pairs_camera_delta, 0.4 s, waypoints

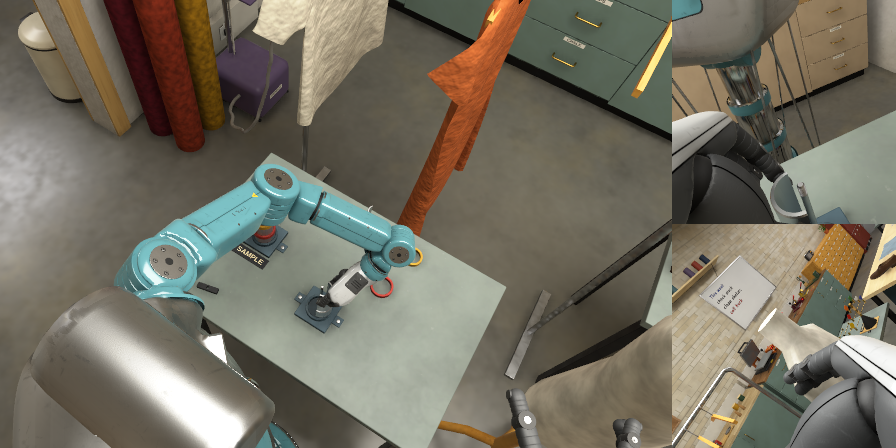R 226 183 495, 20 -85 49, 95 29 11, 96, tips 15 -12 123, 21 106 124, 4 106 125. L -21 155 1183, -43 23 87, 53 -72 45, 20, tips 15 -23 124, 15 -71 125, 6 -45 63. Base. Camera 1247, 8 -48 -87

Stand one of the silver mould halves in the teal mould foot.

R: position x=+0 y=+0 z=+0 | L: position x=-5 y=+0 z=+4 rotation rx=-0.1 ry=+0.8 rz=+0.1 grip=-15 thumb thumb_x=+3 thumb_y=-28 thumb_z=-8 index index_x=+4 index_y=+27 index_z=-9 middle middle_x=+0 middle_y=+0 middle_z=+0 | base forward=+0 left=+0 turn_left=+0.0
